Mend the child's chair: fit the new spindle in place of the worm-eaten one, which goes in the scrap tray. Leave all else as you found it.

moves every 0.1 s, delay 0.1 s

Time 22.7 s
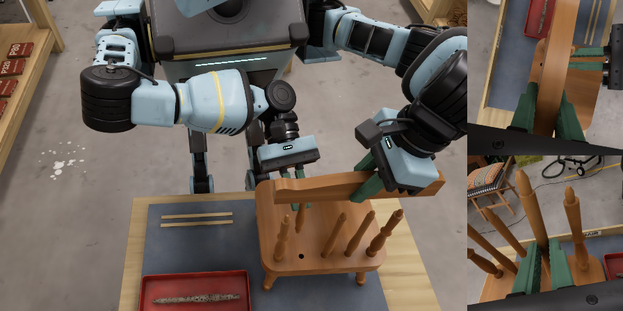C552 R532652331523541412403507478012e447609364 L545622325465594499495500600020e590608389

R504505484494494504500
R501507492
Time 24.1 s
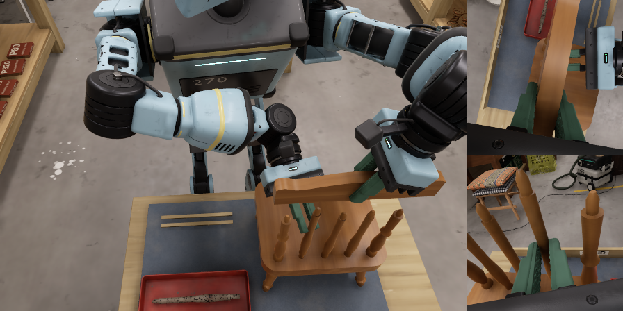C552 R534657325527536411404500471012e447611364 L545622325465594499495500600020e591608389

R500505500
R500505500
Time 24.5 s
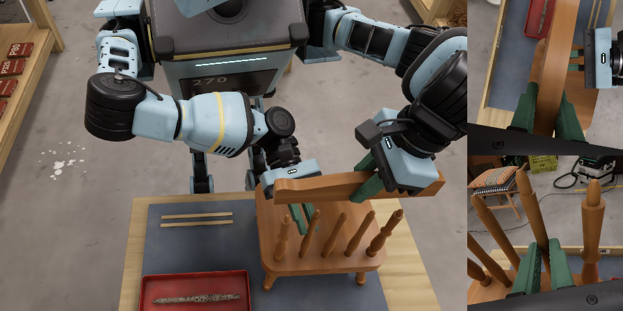C552 R534658325528536411404500470012e447612363 L545622325465594499495500600020e591608389

R500505501
R500505501
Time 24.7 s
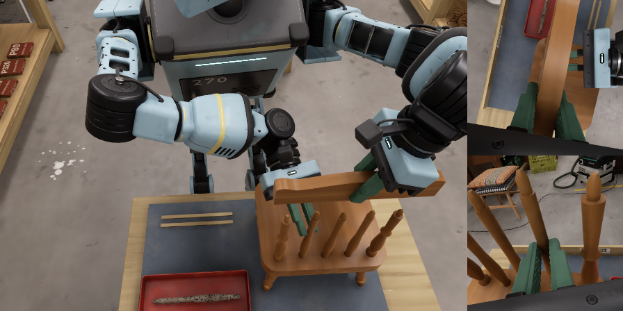C552 R534660325528536411404501471012e448613363 L545622325465594499495500600020e591608389

R500505500
R500505500
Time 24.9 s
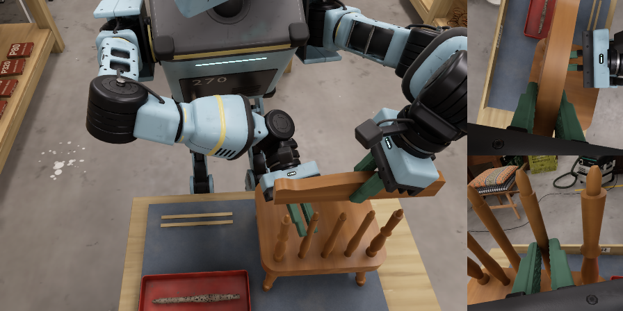C552 R534661326528536411404500471012e448614363 L545622325465594499495500600020e591608389

R500504500
hold
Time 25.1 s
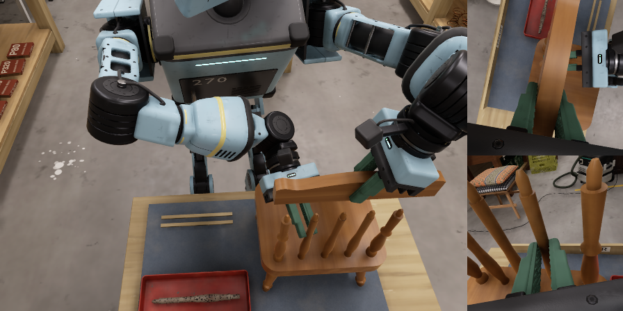C552 R534662325528536411404500471012e448614363 L545622325465594499495500600020e591608389

hold
hold
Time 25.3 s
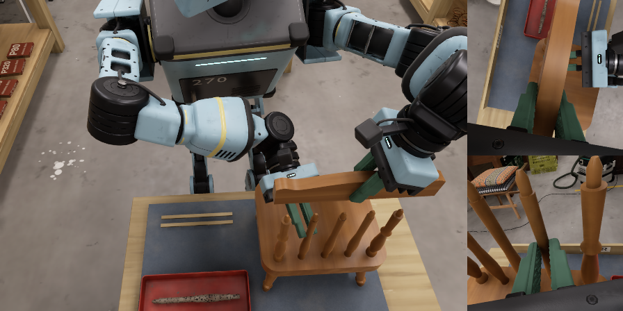C552 R534662325528535411404500471012e448614363 L545622326465594499495500600020e591608389

R500500500500500500500
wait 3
R500500500500500500515
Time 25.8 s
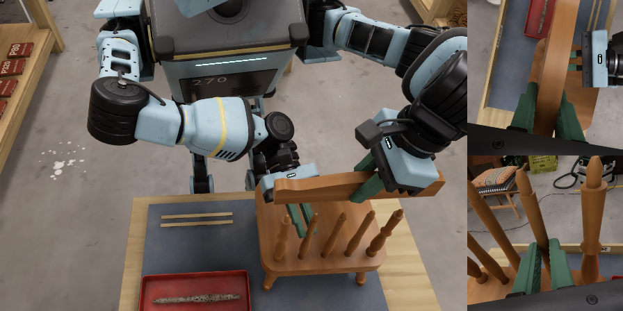C552 R534662325528535411404500471012e448614363 L545622325465594499495500600020e591608389

hold
hold
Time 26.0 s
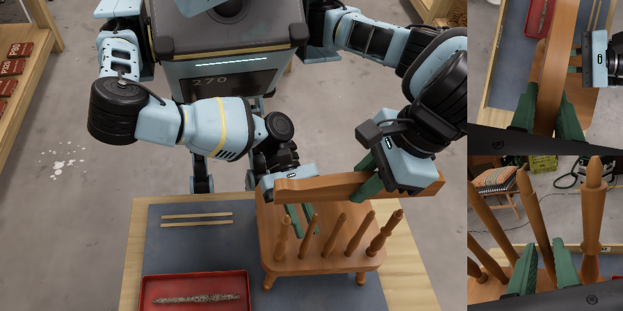C552 R534662325528535411404500471026e448614363 L545622325465594499495500600020e591608389

hold
R499499503 L500502500
R496497512 L500508500
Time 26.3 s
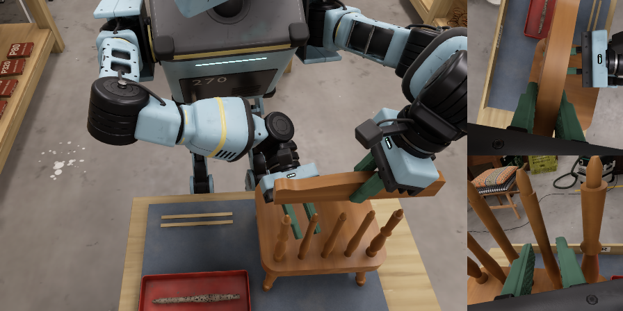C552 R534662325528535411404500471027e448614363 L545622325465594499495500600020e591608389

R493493523 L501515501
R490488533 L501521501
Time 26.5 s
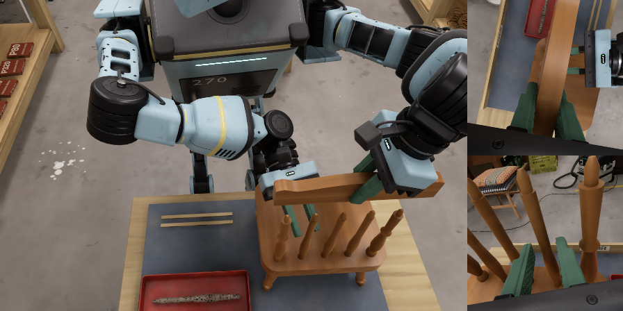C552 R534661328528535411404500471027e448614363 L545624325465594499495500600020e591609389

R488483539 L501522501
R488479540501501500500 L500518501
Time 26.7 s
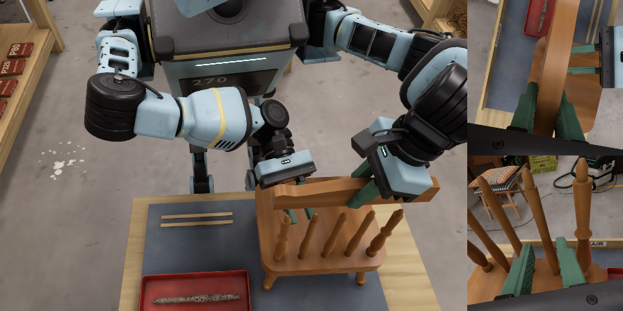C552 R531658337528535411405500470027e447610364 L545630326465594499495500600020e595613389

R489480536501501500540 L500512501
R491484528500500500540 L500510500
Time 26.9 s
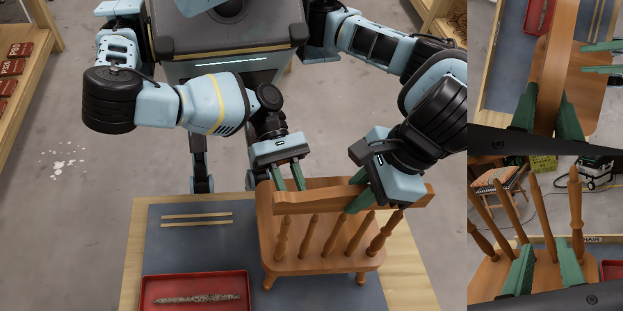C552 R529654343528535411404501470027e447608365 L545633326465594499495500600020e595614389

R494489519500500500540 L500508500
R497495508500501500530 L500505500
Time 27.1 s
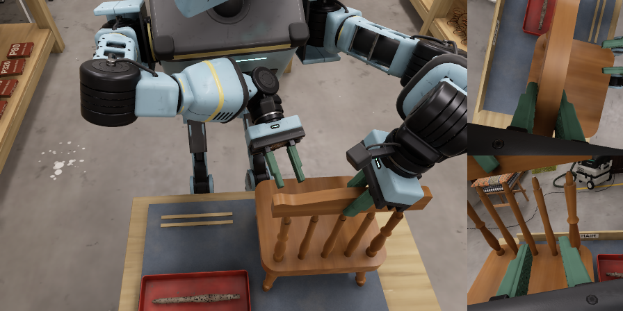C552 R527651350528535411405501470041e447605366 L545635326465594499495500600020e596616389

R500499502
hold
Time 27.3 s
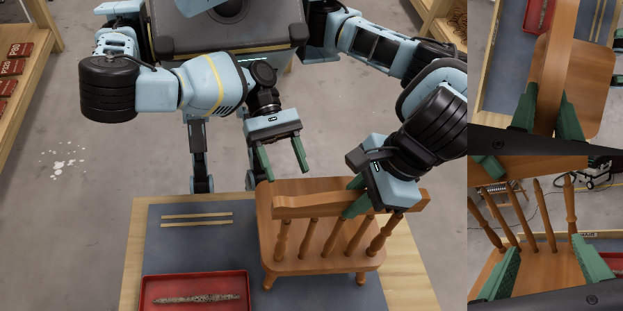C552 R526650352528536411404501471069e447604366 L545636326465594499495500600020e597616389

hold
hold
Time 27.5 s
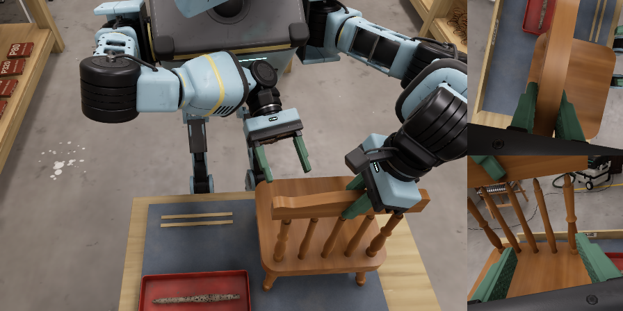C552 R526650352527535411404501471071e447604366 L545636326465594499495500600020e597616389

hold
L500500500
L500502500
L500504500500501500500
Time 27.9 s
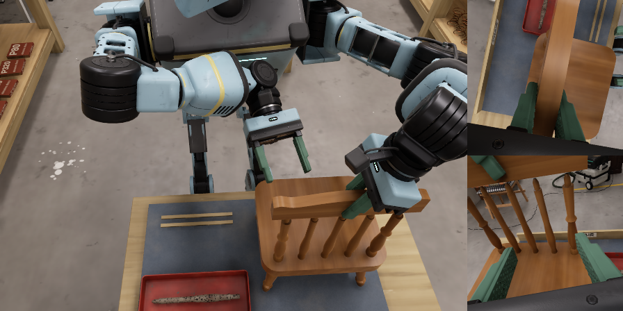C552 R526650352527535411404501471071e447604366 L545636326465594499495500600020e597616389

L501505500
L501504500
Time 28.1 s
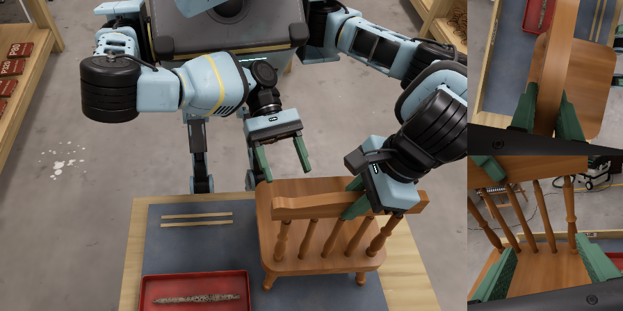C552 R526650352527535411404501471071e447604366 L545638326465594499496500600020e597617389

L500504500
L500505500
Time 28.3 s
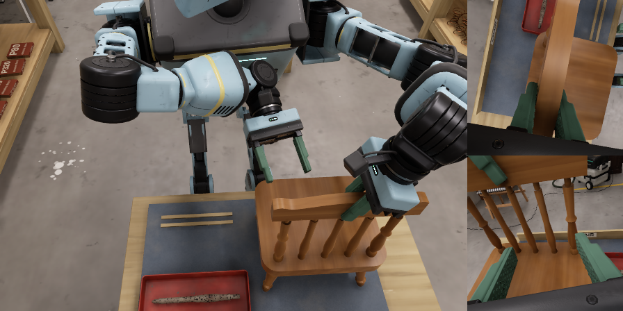C552 R526650352527535411404501471071e447604366 L545638326465594499496500600020e597618389

L500505500
L500505500
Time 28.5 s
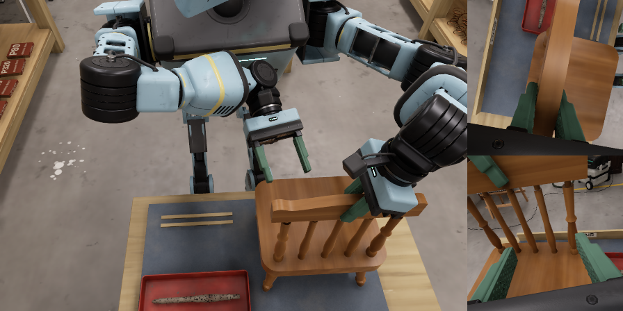C552 R526650352527535411404501471071e447604366 L545640326465594499496500600020e598619389

L500504500
L500504500
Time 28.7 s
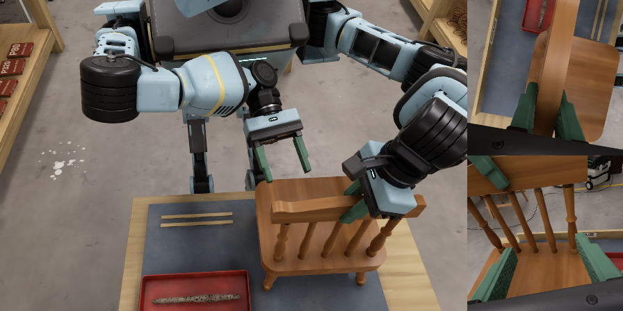C552 R526650352527535411404501471071e447604366 L545641326465594499496500600020e598619389

L500504500
L500504500
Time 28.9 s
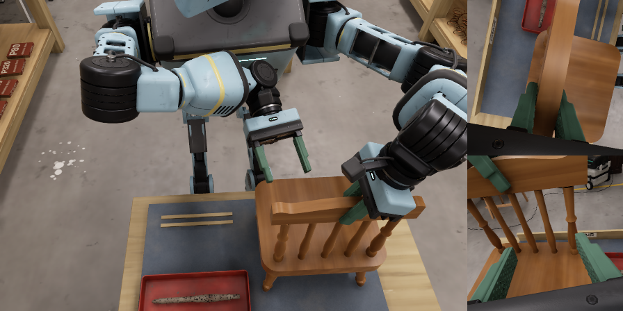C552 R526650352527535411404501471071e447604366 L545642326465594499496500600020e598620389

hold
hold
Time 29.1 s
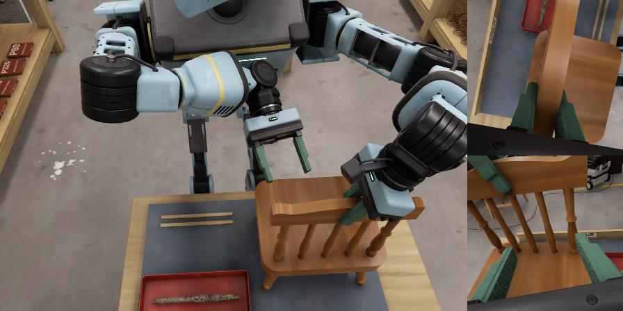C552 R526650352527535411404501471071e447604366 L545642326465594499496500600020e598620389

L500502500500500500514
L500502500501500500512
hold
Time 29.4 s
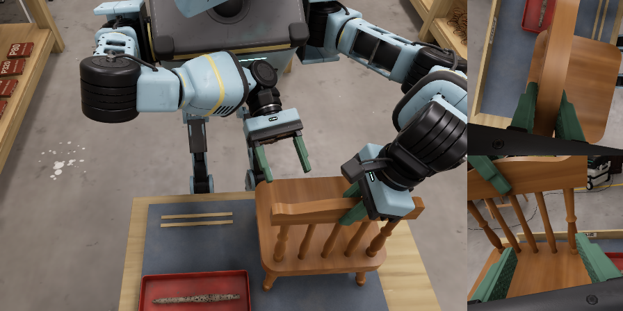C552 R526650352527535411404501471071e447604366 L545642326465594499496500600023e598620389

L499500500500500500500
L501495500500500500538
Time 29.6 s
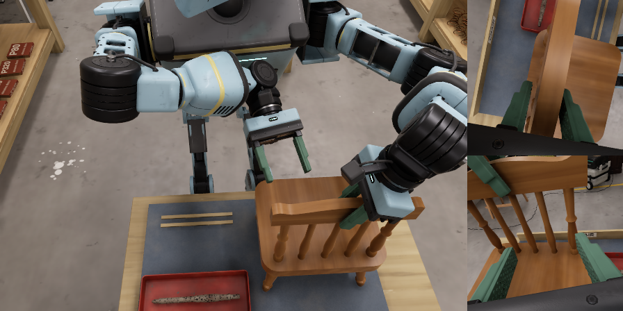C552 R526650352527535411404501471071e447604366 L545643326465594500496499600032e598620389

L506485500
L510472502e497482502
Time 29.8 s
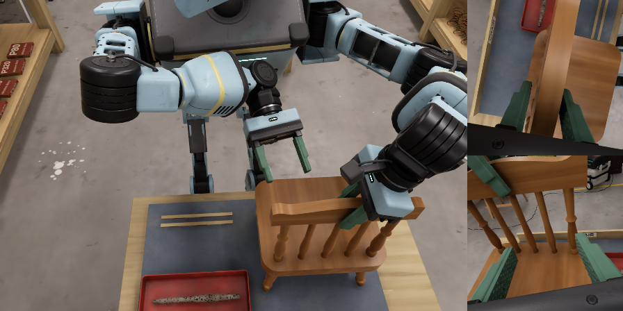C552 R526650352527535411404501471071e447604366 L546641326465594500496499600047e598619389

L513460504e497474506
L509457512e499476507
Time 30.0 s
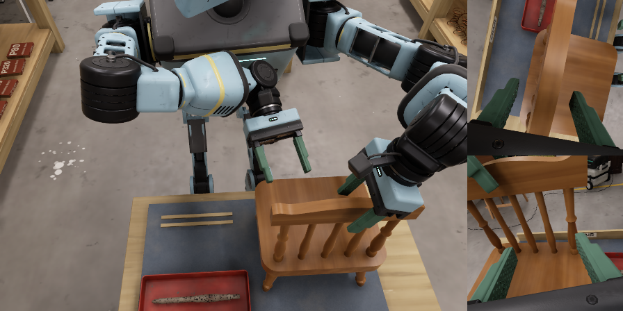C552 R526650352527535411404501471071e447604366 L547636326465594500496499600068e597617390

L497464527
L489477535
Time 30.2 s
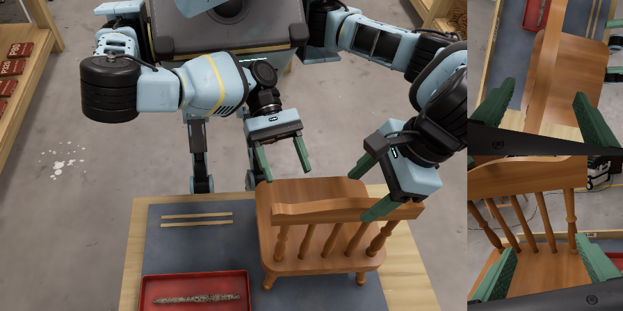C552 R526649352527535411404501471071e447604366 L550627328465594500496499600070e597611391

L487487532e515491514
L490494523e511489512
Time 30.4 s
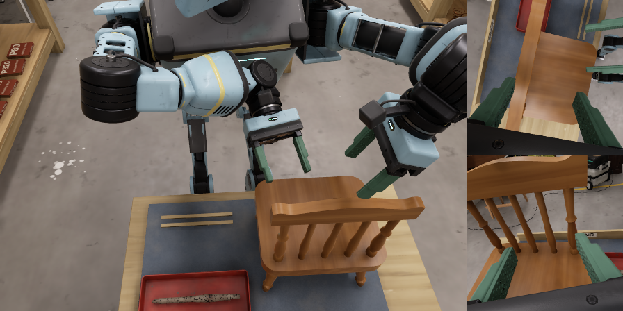C552 R526650352527535411404501471071e447604366 L547622336465594499496499600070e600609394

L495498512500500500500e506495506
L498500503e502499502
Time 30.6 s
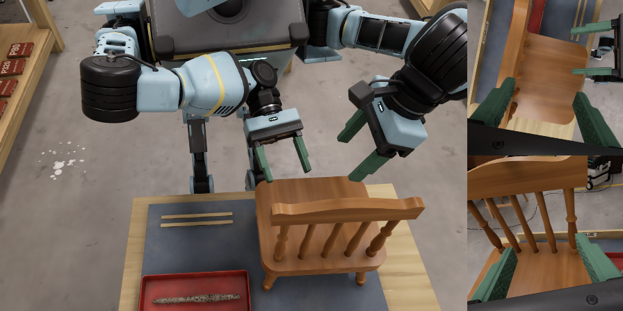C552 R526650352527535411404501471071e447604366 L545620342465594499496499600070e603607397

hold
hold
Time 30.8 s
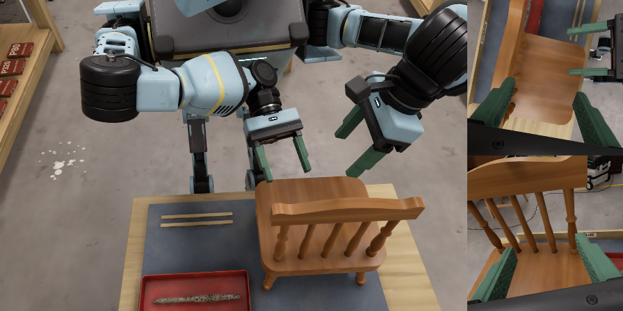C552 R526650352527535411404501471071e447604366 L545620342465594499496500600070e603607397

hold
hold
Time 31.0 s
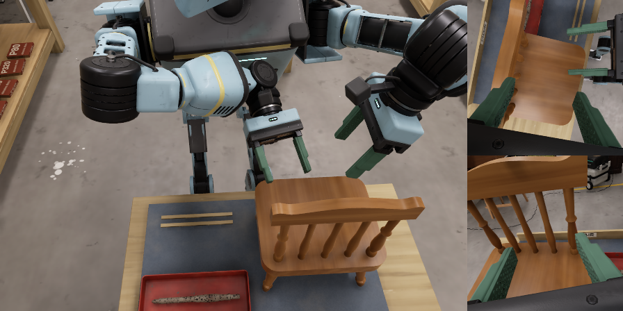C552 R526650352527535411404501471071e447604366 L545620342465594499496500600070e603607397

hold
hold
